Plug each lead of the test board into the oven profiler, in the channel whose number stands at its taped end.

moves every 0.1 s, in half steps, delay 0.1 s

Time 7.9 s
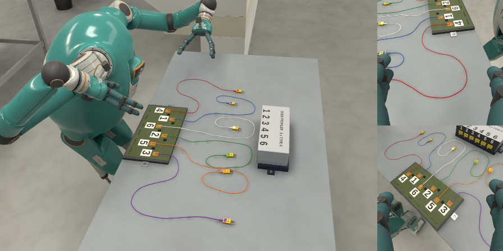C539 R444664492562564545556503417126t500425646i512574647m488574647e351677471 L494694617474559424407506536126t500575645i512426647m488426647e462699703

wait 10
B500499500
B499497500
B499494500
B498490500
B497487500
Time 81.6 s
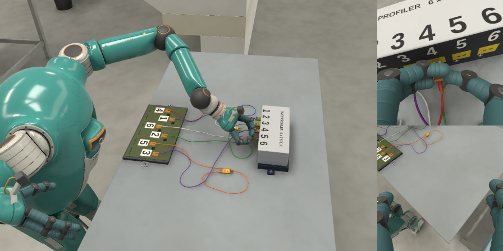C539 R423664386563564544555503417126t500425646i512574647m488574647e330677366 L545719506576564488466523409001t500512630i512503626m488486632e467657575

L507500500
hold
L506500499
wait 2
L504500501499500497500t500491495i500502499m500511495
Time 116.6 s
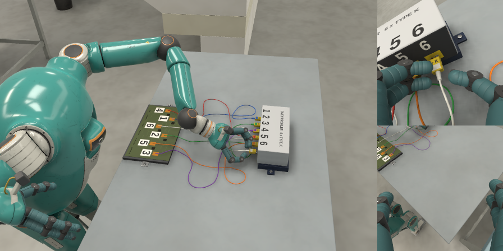C539 R423664386563564544555503417126t500425646i512574647m488574647e330677366 L539721489585551486461543419019t500519630i512483630m488482631e471661563

L500500500
hold
Lt500495500i500504501m500504500
L503500499m500505500
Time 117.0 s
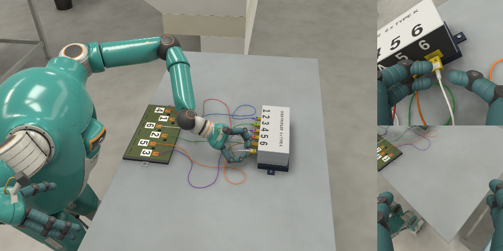C539 R423664386563564544555503417126t500425646i512574647m488574647e330677366 L539721489586550486461545420019t500519630i512483630m488483631e471661563

L504500501t500495499i500505500m500505500
L504500501t500496500i500505500m500505500
Lt500501499i500501499m500501499
L503500499t500499499i500502499m500502499
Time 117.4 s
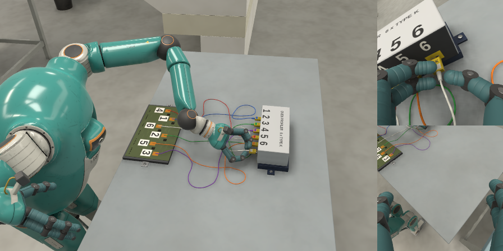C539 R423664386563564544555503417126t500425646i512574647m488574647e330677366 L539721490586550486461545420008t500513630i512489631m488488631e471661563

L503500499t500501500i500501500m500501500
L503500499t500498499i500502499m500502499
L503500499t500497499i500502499m500502499
L506500499t500499500i500500501m500500501
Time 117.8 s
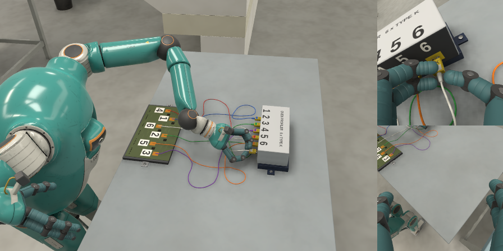C539 R423664386563564544555503417126t500425646i512574647m488574647e330677366 L540721490586550486461545420006t500513629i512490630m488490630e471661563

L508500498t500498499i500501500m500501500
L510500500t500500501i500499501m500499501
L511500498t500498499i500501499m500501500
L514500497i500501499
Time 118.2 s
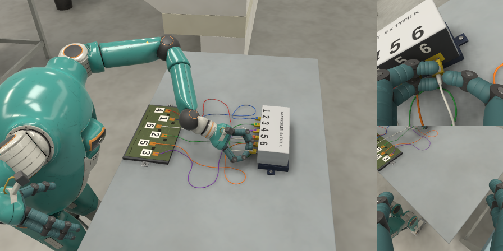C539 R423664386563564544555503417126t500425646i512574647m488574647e330677366 L541721489585550486461545420004t500512628i512490630m488491629e471661562

L517498497
L517498497
L517498497i500501500
hold
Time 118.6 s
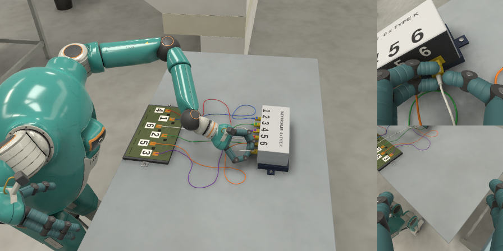C539 R423664386563564544555503417126t500425646i512574647m488574647e330677366 L542721489585550486460544420004t500512628i512491629m488492628e471661562

hold
L509500501
L503498502
hold
L504500501
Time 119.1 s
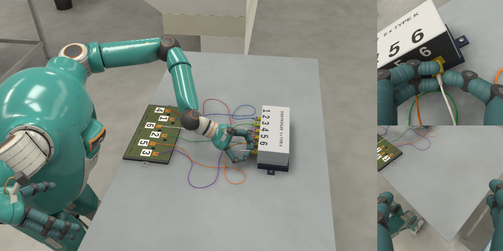C539 R423664386563564544555503417126t500425646i512574647m488574647e330677366 L542721489585550486461544420003t500512628i512492629m488492628e471661562

Lt500497500
L504500501
L502498501t500498500
L489494505t500500499
L474486506t500502499i500499500m500500499
L464464507496498502500t500507500i500493500m500494500
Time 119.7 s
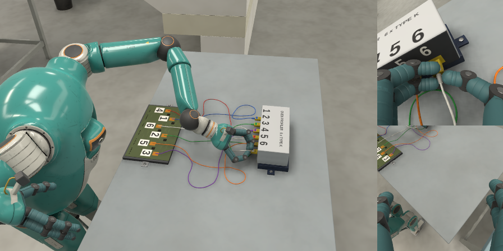C539 R423664386563564544555503417126t500425646i512574647m488574647e330677366 L541720489586550486461545420002t500511628i512492629m488491629e471661563

L461442507495496504500t500515501i500484501m500485501
L453434509490492508500t500520502i500479501m500479501e490452522
L440438510483488510500t500515502i500483501e488454525
L433442513481486511500m500489500
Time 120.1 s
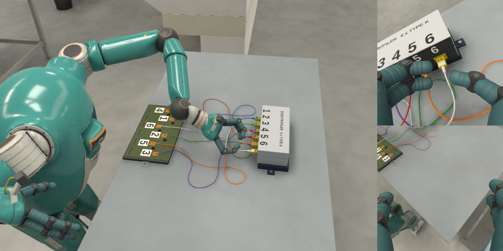C539 R423664386563564544555503417126t500425646i512574647m488574647e330677366 L532710491584552486462540417027t500524629i512479630m488480630e469654567

L431448513481486511500
L438456513483490510500i500498500
L450464510490492508500
L464474507494494506500t500500499
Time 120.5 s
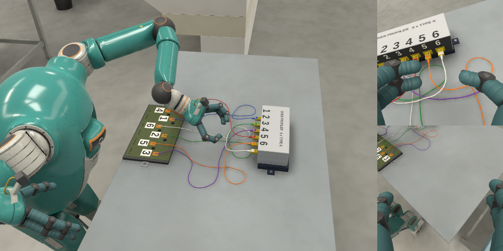C539 R423664386563564544555503417126t500425646i512574647m488574647e330677366 L517698493582556486467525409046t500532630i512470631m488469630e466647574

L478484504
L489494502
L497498501
hold
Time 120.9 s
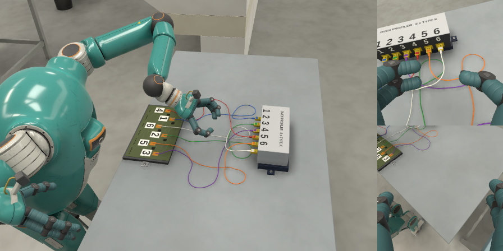C539 R423664386563564544555503417126t500425646i512574647m488574647e330677366 L511694494581557487469522407046t500532629i512469631m488469630e465645575

hold
hold
hold
hold
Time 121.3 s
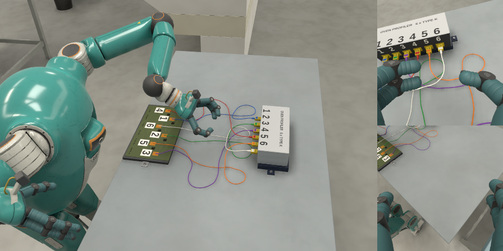C539 R423664386563564544555503417126t500425646i512574647m488574647e330677366 L511694494581557487469522407046t500532629i512469631m488469630e465645575

hold
hold
hold
hold
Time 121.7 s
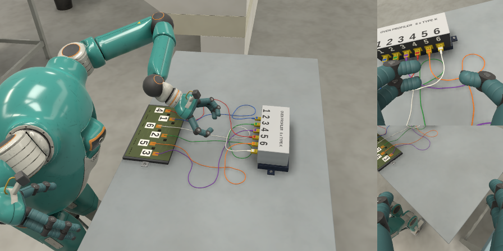C539 R423664386563564544555503417126t500425646i512574647m488574647e330677366 L511694494581557487469522407046t500532629i512469631m488469630e465645575

done
